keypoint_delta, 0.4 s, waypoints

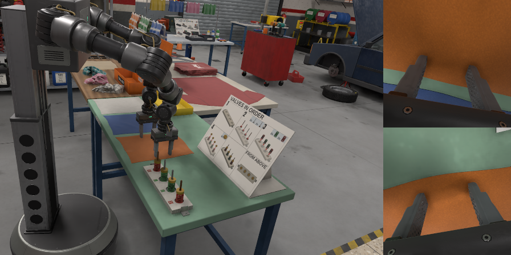R -55 682 1206, 0 100 0, -88 0 -48, 57. L -148 683 1383, 0 100 0, -88 1 -47, 54. Base. Camera 697, 4 41 91, 99 -11 0

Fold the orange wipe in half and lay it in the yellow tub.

R499505500496500498504500502 L500503500 B500500500
